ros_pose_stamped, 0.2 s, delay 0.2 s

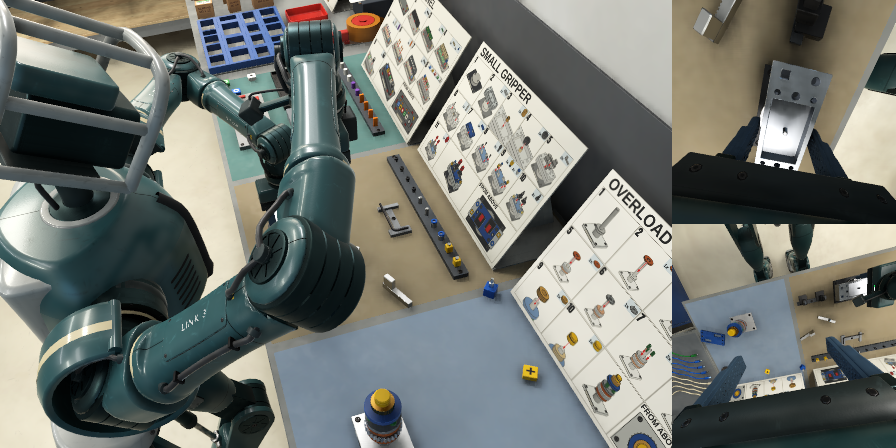R 351 -33 388, 0 0 -100, 0 100 0, 110. L 325 258 58, 1 1 -100, -100 0 -1, 63. Base. Camera 225 -674 938, 15 71 -69, 96 -27 -7
right_pose: {position: {x: 0.3511, y: -0.0333, z: 0.3879}, orientation: {x: 0.001, y: 1.000, z: 0.001, w: 0.000}}
right_gripper: {position: 0.1100}
left_pose: {position: {x: 0.3254, y: 0.2584, z: 0.0584}, orientation: {x: -0.706, y: 0.708, z: 0.002, w: 0.006}}
left_gripper: {position: 0.0632}
base: {forward: 0.0000, left: 0.0000, turn_left: 0.000}

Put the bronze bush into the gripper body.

right_pose: {position: {x: 0.3510, y: -0.0331, z: 0.3879}, orientation: {x: 0.001, y: 1.000, z: 0.001, w: 0.000}}
left_pose: {position: {x: 0.3245, y: 0.2613, z: 0.0765}, orientation: {x: -0.703, y: 0.711, z: 0.001, w: 0.006}}
left_gripper: {position: 0.0629}
base: {forward: -0.0001, left: 0.0001, turn_left: 0.000}
